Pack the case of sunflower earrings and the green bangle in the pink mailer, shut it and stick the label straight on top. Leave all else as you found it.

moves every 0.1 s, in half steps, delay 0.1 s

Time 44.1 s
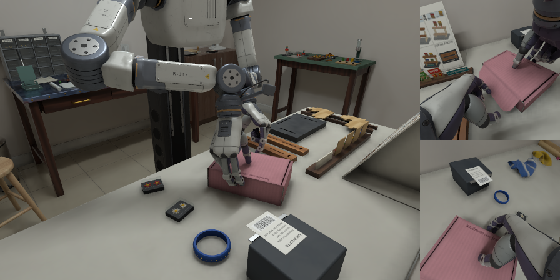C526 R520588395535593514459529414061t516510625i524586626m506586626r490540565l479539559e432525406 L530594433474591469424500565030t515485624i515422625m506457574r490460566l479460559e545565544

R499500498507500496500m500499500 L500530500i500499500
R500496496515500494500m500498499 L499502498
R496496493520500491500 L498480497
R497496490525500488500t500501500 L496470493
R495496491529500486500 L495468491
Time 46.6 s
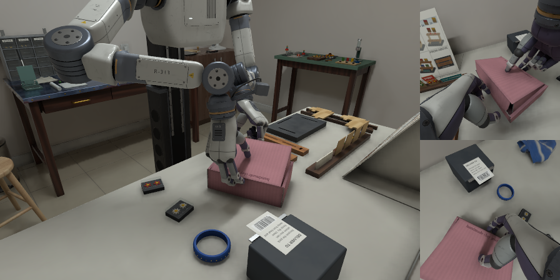C526 R519585392545583532463550422059t516509624i524583626m506585625r490541562l479540556e425521406 L525588424474592471423498564030t515485624i513422625m506457574r490460566l479460559e541563532

Rr500500502l500500502 L496486489495504499500
R504520511r500500502
R503518510501500502500r500500502 L498484492i505498501
R501518506511500498500t499500501l500500501 L500482500e514498504
R500516504514500496500t498499501 L503478505
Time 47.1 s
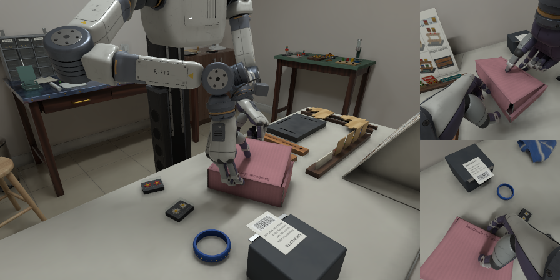C526 R519585392546582534464553423061t516509624i524585626m506585625r490541565l478540559e425521406 L525587424474592471423498564030t515485624i514422625m506457574r490460566l479460559e541563532

R500514504510500497500l501499501 L504476507
R500508504503500498500t498501501 L503478505
R501506502502500499500 L500474500i502499500
R499504498503500501500t498502500m501500500 L496472493i500499500
R499504498503500501500t498502500 L494476490
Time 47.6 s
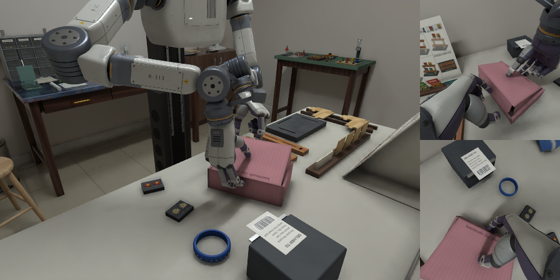C526 R519586393549577541466560428063t515507625i524585626m506585625r490541566l479539560e423521406 L526581425474591469424500565031t515485624i518421626m506457574r490460566l479460559e543563533

R499502498503500498500t498503500 L494486485i499499500
R499502498507500496500 L494494485i500499500
R499502498509500495500t499503499 L493500483i500499500
R499502498510500497500 L493504483i500498500e509494483
R500502500508498498500m499497500 L492506486i500497500e514492485
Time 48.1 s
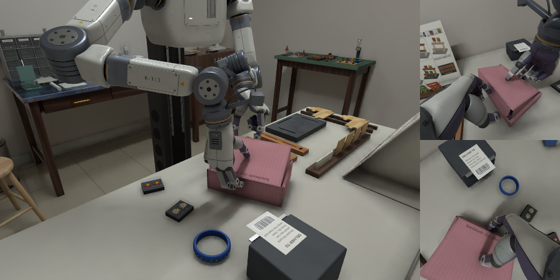C526 R519586392551574545467565431062t514510625i524585626m507588625r490541566l479539560e423521406 L525578422474591469424501564030t515485624i516423625m506457574r490460566l479460559e542562529

Rt501499500i500499500 Li500497500
Rm498495500
R503504505502500499500t501498500m499494500 Li501496500
Rm499493500 Li502496501
Ri500498500m499492500 Li502496501
R500502500500500500500 L499500498500500500500i502496501
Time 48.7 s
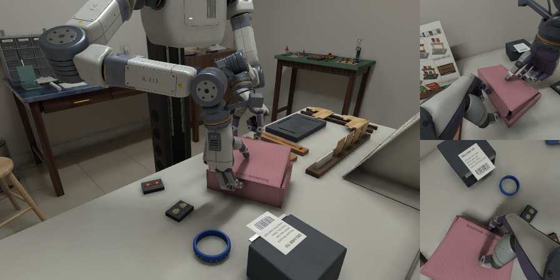C526 R519586392551572546468566432063t515509624i524586626m507588625r490541566l479539560e422521406 L524578421475591468423501564030t515485624i514423625m506457574r490460566l479460559e544561527

Rm499491500 Li502496501
L499502498i502496501
R502500503
Ri500501500m499492500
Li502498500
R505502509503500498500 L497508495501502502500i502499500
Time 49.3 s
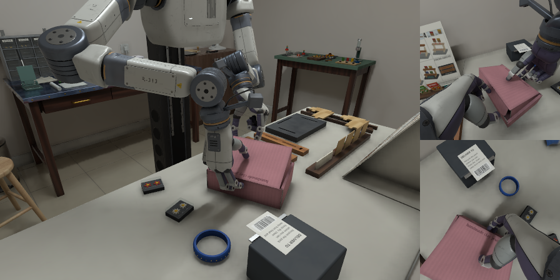C526 R518586391551573546468566432062t515509624i524584626m506586626r490541566l479539560e422520406 L524578421475591468423501564031t515485624i515420626m506457574r490460566l479460559e544561527

R507504512m499492499 L493510492502504503500
Li502499500
R509506511504498500500m499490499 L492508493
Ri500499500 L493508492
R506506510 Li503500501
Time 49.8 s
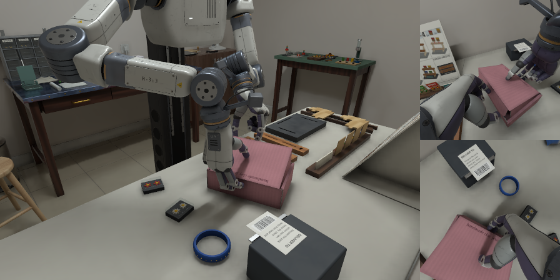C526 R518586391551573546468566432063t515509624i524585626m506587625r490541566l479539560e422521406 L524579421474592469423500564031t515485624i514421625m506457574r490460566l479460559e544561527

Rm500489499
L498506501
Rm500488499 L508506518i504500501
Rm499488499 L519510533
R507500508 L528516539
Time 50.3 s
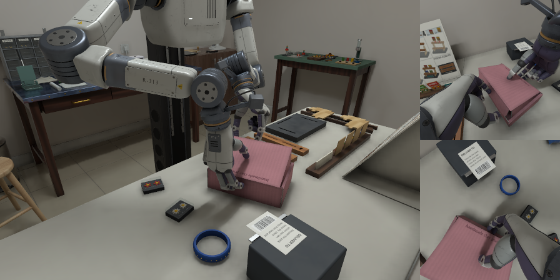C526 R519586392551572547468567433060t515509624i524585626m506583625r490541566l479539560e422521406 L526579423474591469424500564030t515485624i516422626m506457574r490460566l479460559e545562529

R504494502m499494499 L528528537
R500492500m500498500 L524540530
R499494498m500502500 L515546514e514502529
R499494498m501504501 L506546499
Rm501507501 L497532488i499500499
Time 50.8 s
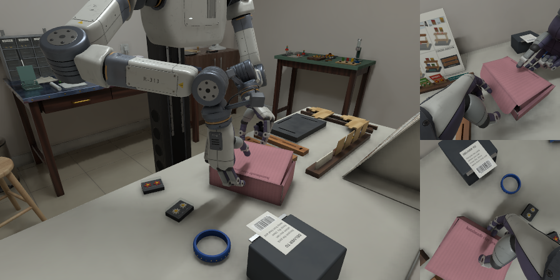C526 R519585393551572548468567433057t515509624i524585626m506577624r490541566l479539560e423521406 L531588430473591469424499565030t515485624i518422626m506457574r490460566l479460559e549563539

Rm501507501 L490512478i498500499
Rm500505500 L487494473i499499500
R500502500 L488486475i499499500
Rm500501500 L490488483i499499500
Li499500500
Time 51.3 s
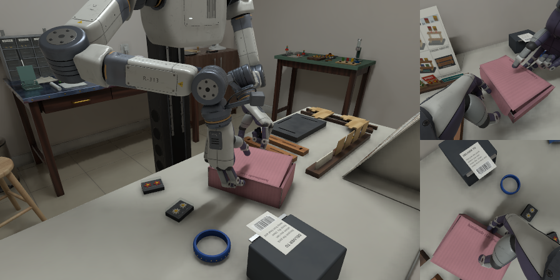C526 R519585392551572548468567433061t515509624i524585626m506585625r490541566l479539560e422521406 L529589425473591470424499565031t515485624i516421625m506457574r490460566l479460559e547563535

L498498497
hold
hold
Rm499499500 L510502513
L518504527
Rm499498500 L524508533
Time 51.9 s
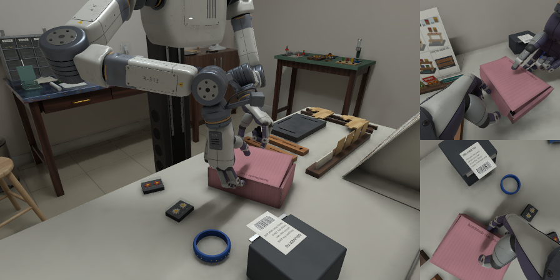C526 R519585392551572548468567433062t515509624i524585626m506586625r490541566l479539560e422521406 L530589426473591470424499565030t515485624i515422625m506457574r490460566l479460559e547563534

Rm500498500 L523512528
R500498500 L518524519
L511538507e510500517
L505542497
Rm501500500 L499538491
